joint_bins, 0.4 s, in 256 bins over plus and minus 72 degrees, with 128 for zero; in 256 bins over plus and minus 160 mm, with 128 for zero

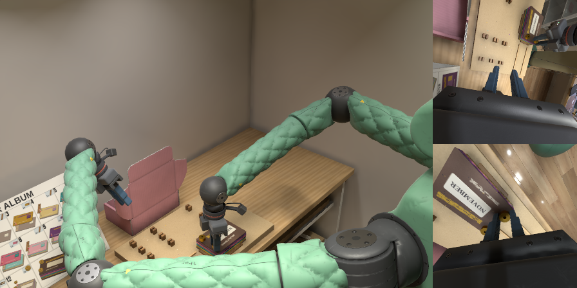R joints 93 1 -109 95 -89 70 -164, 631 267 904, 0 1 -100, -98 21 0, 22. L joints 73 59 -66 79 -69 103 -45, 808 487 1048, -28 -45 -85, -86 -27 42, 26. Torso joints 713. Camera -368 818 1942, 75 -42 -51, -50 -87 -2

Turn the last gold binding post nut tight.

128 128 127 128 128 128 147 0 128 128 128 128 128 128 128 59 128
